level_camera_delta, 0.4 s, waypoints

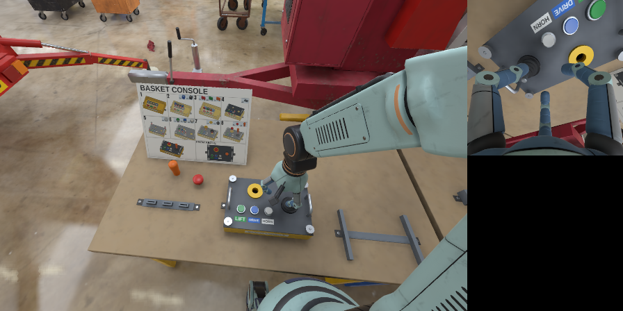R 147 563 257, 0 100 1, -42 -1 91, 59, tips 0 -38 146, 33 19 146, -32 19 146. Base. Camera 701, 0 82 57, 100 0 0

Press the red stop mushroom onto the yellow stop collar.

R359494551500500500501t500500500i500500500m500500500 B500500500
